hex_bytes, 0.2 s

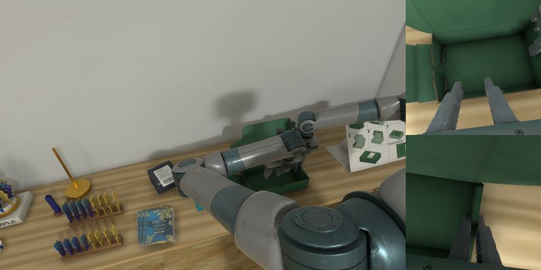R 373 822 783, 0 100 0, 98 0 21, 9. L 225 741 680, -7 93 37, 98 -1 21, 40. Base. Camera 1645, -5 60 80, 100 8 0

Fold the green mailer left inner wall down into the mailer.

8007FB7FF800800800ED18CD5F08027FF688815AFF800800800
